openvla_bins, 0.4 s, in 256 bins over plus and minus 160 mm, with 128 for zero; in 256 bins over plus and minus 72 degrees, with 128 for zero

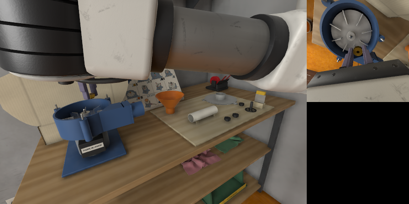R -221 -28 492, 10 93 36, 36 -37 86, 26. Base. Camera 362, -9 -93 -36

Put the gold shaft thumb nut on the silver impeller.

108 148 130 128 128 128 0 128 128 128
